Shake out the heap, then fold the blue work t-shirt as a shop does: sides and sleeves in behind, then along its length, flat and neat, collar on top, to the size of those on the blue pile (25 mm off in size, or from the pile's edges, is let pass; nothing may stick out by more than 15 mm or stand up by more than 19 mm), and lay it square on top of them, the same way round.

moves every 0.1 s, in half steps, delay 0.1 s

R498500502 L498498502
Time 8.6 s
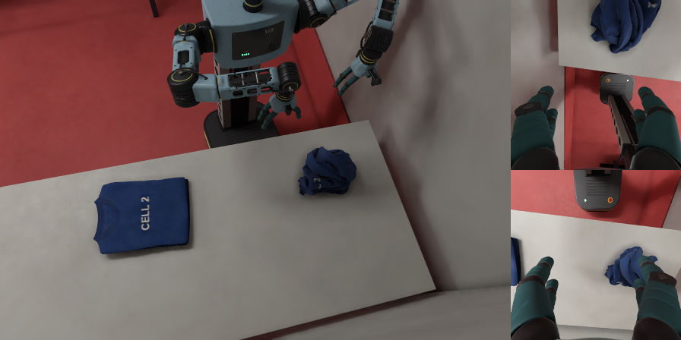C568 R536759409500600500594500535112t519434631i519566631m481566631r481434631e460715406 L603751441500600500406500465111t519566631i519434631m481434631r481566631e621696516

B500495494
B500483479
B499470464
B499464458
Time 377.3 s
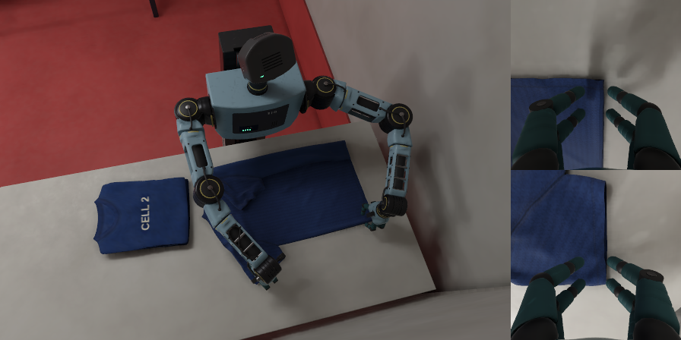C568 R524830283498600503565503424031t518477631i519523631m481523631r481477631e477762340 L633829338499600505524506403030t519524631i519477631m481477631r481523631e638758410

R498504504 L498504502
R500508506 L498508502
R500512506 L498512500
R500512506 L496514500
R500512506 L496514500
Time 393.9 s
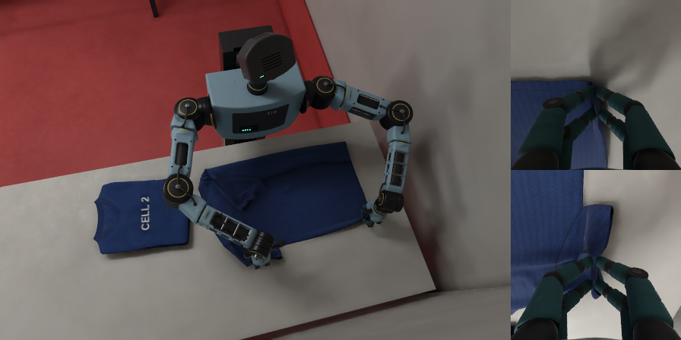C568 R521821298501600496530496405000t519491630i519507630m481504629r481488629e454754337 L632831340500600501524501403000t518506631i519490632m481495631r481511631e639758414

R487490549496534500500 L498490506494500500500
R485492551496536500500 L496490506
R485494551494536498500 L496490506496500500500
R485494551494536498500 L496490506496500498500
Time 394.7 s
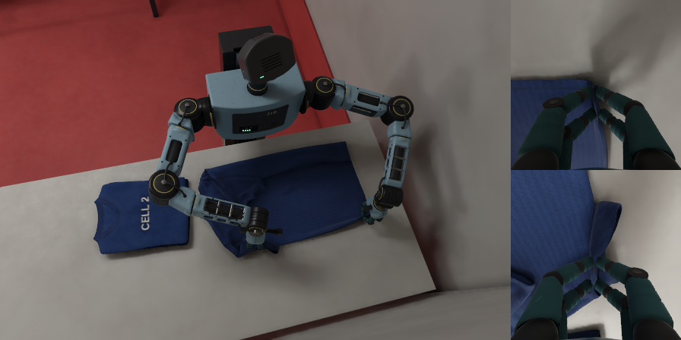C568 R517819313500599490496490401000t519491630i519507630m481504629r481488629e444751339 L632828341501600496524496403000t518506631i519490632m481495631r481511631e640757418

R487500547496516502500e488490503 L495492510494500500500
R487500547496516500500e488490503 L495490510
R487500547496516500500 L497490508496500498500
R487502545498514500500t500522487 L497492508496500498500
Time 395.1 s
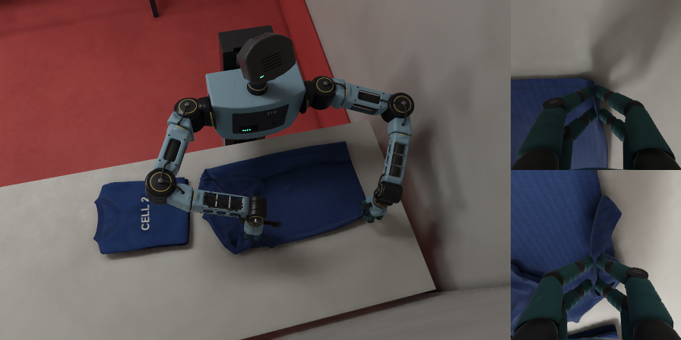C568 R515819321498599487487487402000t519491630i519507630m481504629r481488629e442749339 L631827343502600493524493403000t518506631i519490632m481495631r481511631e641757421

R490502535498510500500
hold
hold
L498498502
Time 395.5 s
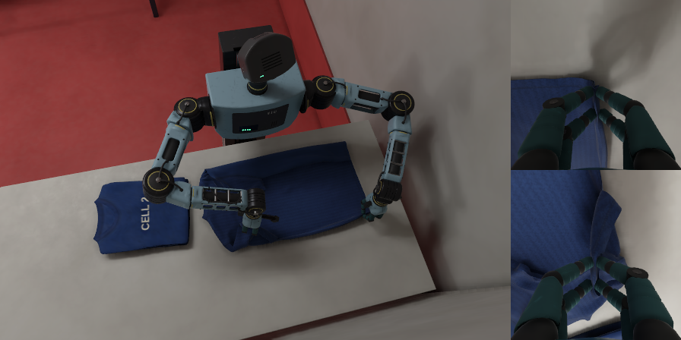C568 R514819326498599486481486403000t519491630i519507630m481504629r481488629e440749340 L631827343502600492523491403000t518506631i519490632m481495631r481511631e641757422

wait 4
R500500500
hold
hold
hold
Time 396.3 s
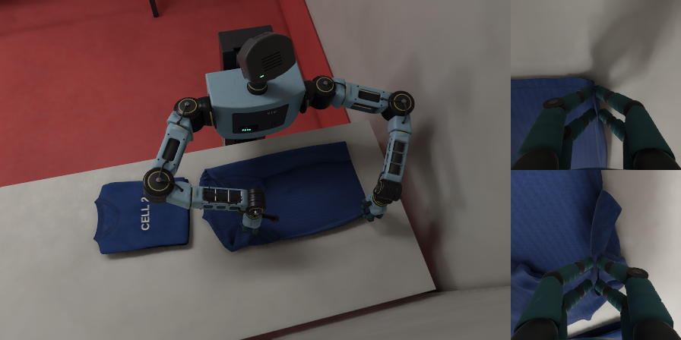C568 R514819326497599486481486403000t519491630i519507630m481504629r481488629e441749340 L631827343502600492523491403000t518506631i519490632m481495631r481511631e641757422

hold
hold
hold
hold
hold
hold
hold
hold
hold
hold
hold
hold
hold
hold
hold
hold
hold
hold
hold
hold
hold
hold
hold
hold
hold
hold
hold
Lt500475484
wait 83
B497500500
B485500500
B469500500
R495494510 B457500500
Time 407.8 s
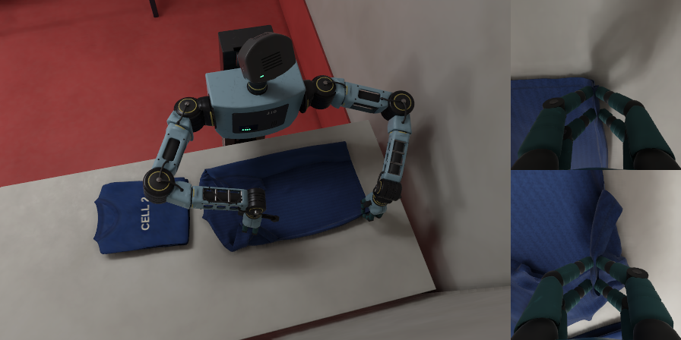C568 R514820327497599487481486403000t519491630i519507630m481504629r481488629e440749342 L631827345502600492523492403000t518506631i519490632m481495631r481511631e640756425

B452500500
L498496504498500500500 B456500500
B467500500
B484500500
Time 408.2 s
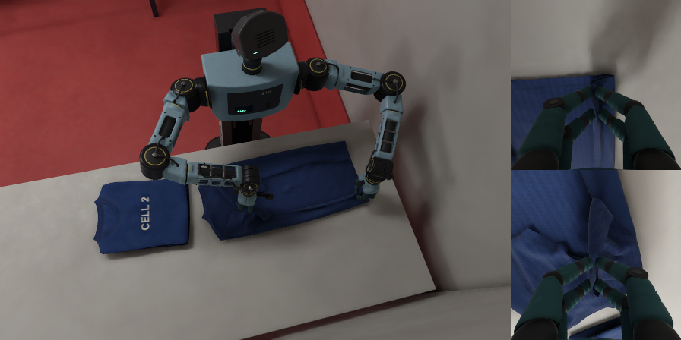C568 R509819348498599485481485403000t519491630i519507630m481504629r481488629e436749361 L626826366502600491523491403000t518506631i519490632m481495631r481511631e636756444

hold
hold
L498500498
hold
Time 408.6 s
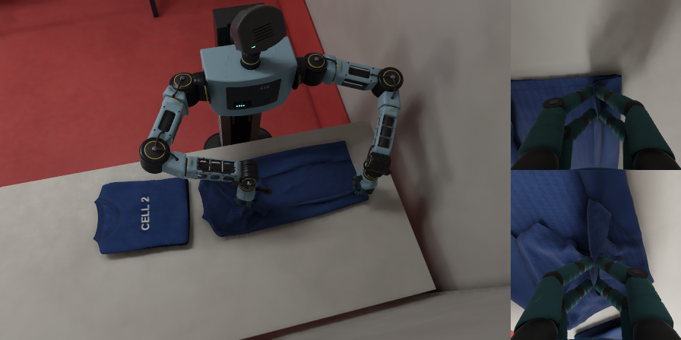C568 R508820350497599486481486403000t519491630i519507630m481504629r481488629e435749365 L625827367502600491523491403000t518506631i519490632m481495631r481511631e635757447

hold
hold
hold
hold
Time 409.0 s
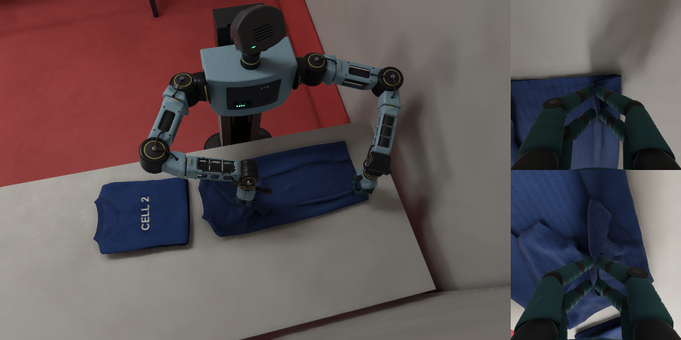C568 R508819351497599486481486403000t519491630i519507630m481504629r481488629e435749365 L625826368502600491524491403000t518506631i519490632m481495631r481511631e635756447

hold
hold
hold
hold
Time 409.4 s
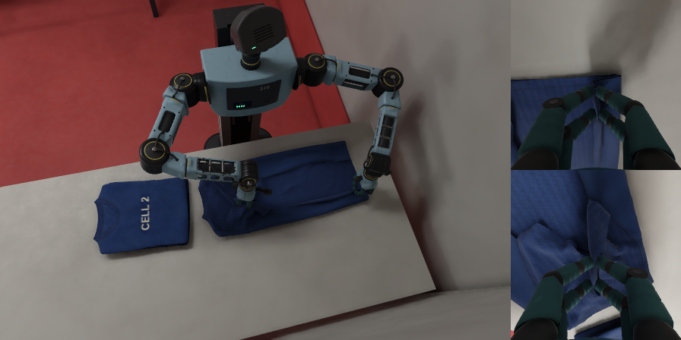C568 R508819350497599486481486403000t519491630i519507630m481504629r481488629e435749365 L625827368502600491523491403000t518506631i519490632m481495631r481511631e635757447

hold
hold
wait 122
R495500514496500500500 L498500506496500498500
R492502526494502502500 L497502512492500497500
